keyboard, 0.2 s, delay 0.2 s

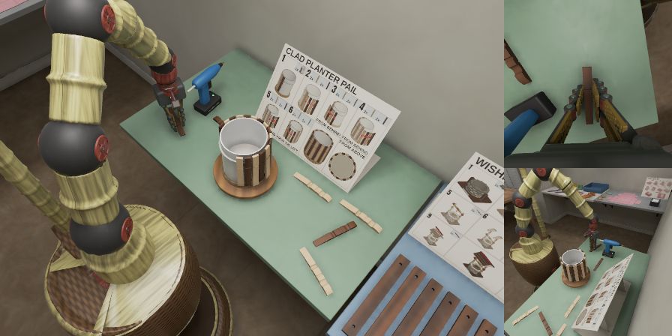R -263 974 839, 0 100 -1, -90 0 -44, 18. Base. Camera 1001, 0 83 55, 100 0 0

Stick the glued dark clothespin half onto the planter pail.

> d3 r17 s7 k3 q2 l1 x3
